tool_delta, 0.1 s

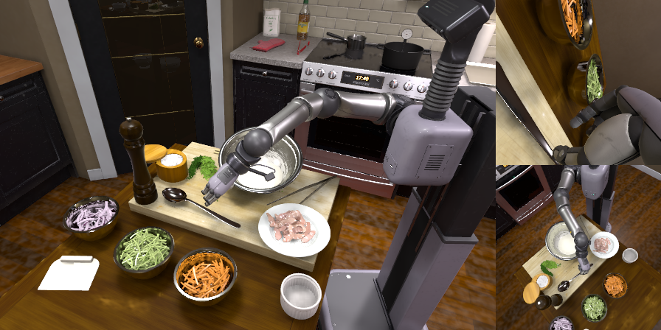R -89 600 666, -42 86 28, -55 0 -83, 15, tips 12 20 105, 13 58 106, 5 36 62, -8 34 56. Camera 1613, 1 59 81, 100 -1 0

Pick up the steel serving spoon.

R501500504500500500499t501500499i500500500m500500499r500500500
